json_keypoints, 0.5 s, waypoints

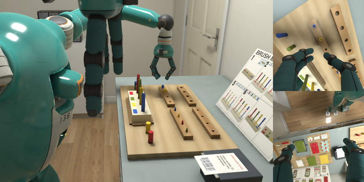R 321 -355 374, 0 0 -100, 0 100 0, 126, tips 0 -75 146, 12 74 147, -12 74 147. L 456 415 127, 0 -1 -100, 93 -38 0, 26, tips 0 22 145, 12 -21 146, -12 -21 147. Base. Camera 378 -688 493, -3 93 -37, 100 4 1
{"right": {"points": [320.9, -354.9, 493.6, 320.9, -427.6, 373.4, 321.2, -281.5, 373.9], "thumb": [0.0, -74.9, 145.6], "index": [11.5, 73.6, 146.7], "middle": [-11.5, 73.7, 146.7]}, "left": {"points": [456.3, 415.7, 247.1, 477.2, 406.1, 127.1, 434.7, 423.5, 127.1], "thumb": [0.0, 22.1, 145.4], "index": [11.5, -20.8, 146.2], "middle": [-11.5, -20.9, 146.9]}, "base": [0.0, 0.0, 0.000]}

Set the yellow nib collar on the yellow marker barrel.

{"right": {"points": [321.1, -354.5, 493.6, 321.1, -427.4, 373.5, 321.4, -281.3, 373.7]}, "left": {"points": [472.2, 434.5, 207.3, 493.5, 426.0, 87.4, 451.4, 443.2, 87.3], "thumb": [0.0, 22.3, 145.4], "index": [11.5, -21.0, 146.2], "middle": [-11.5, -20.4, 146.8]}, "base": [0.6, -0.5, 0.000]}
